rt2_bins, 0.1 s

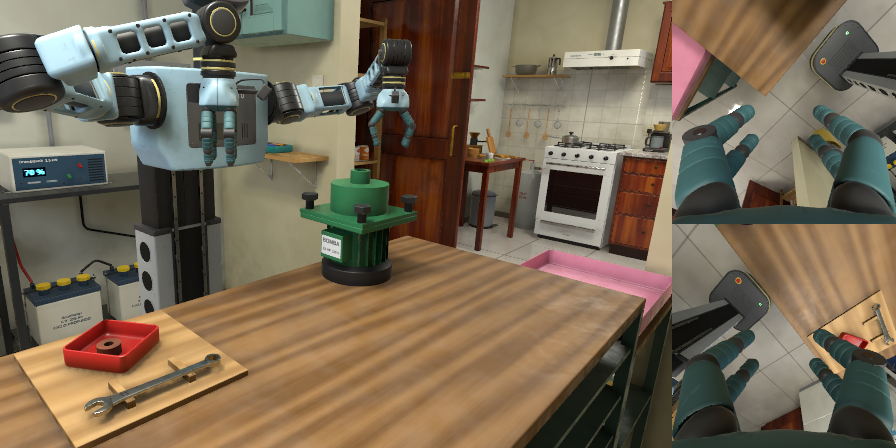R 354 -183 1150, 0 0 -100, 77 -64 0, 60, tips 19 -38 131, 19 38 131, -19 38 131, -19 -38 131. L 355 357 1151, 0 0 -100, -79 -61 0, 60, tips 19 38 131, 19 -39 131, -19 -38 131, -19 38 131. Base. Camera 1072 -701 1253, -63 74 -25, 76 65 3

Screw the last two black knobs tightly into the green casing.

1 128 128 128 128 128 128 118 128 128 128 128 128 128 128 128 128 128 128 128 128 128 128 128 128 128 118 128 128 128 128 128 128 128 128 128 128 128 128 128 128 128
